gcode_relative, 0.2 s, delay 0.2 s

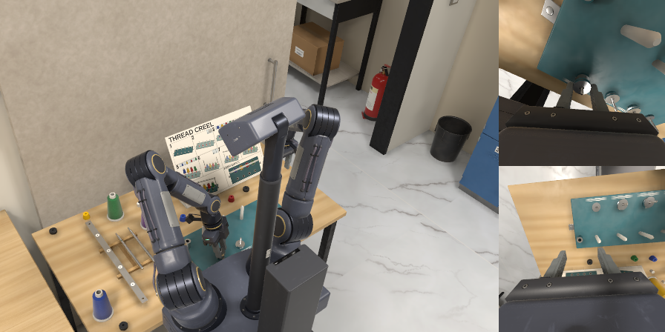R 351 -423 221, 0 0 -100, 0 100 0, 60. L 269 -93 51, -22 -13 -97, 50 -87 0, 32. Base. Camera -657 625 1436, 57 -51 -64, -62 -78 7

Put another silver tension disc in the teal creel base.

T2 G91 G1 X-0.1 Y1.0 Z-2.7 A0.1 B-0.2 C0.0 S50.4
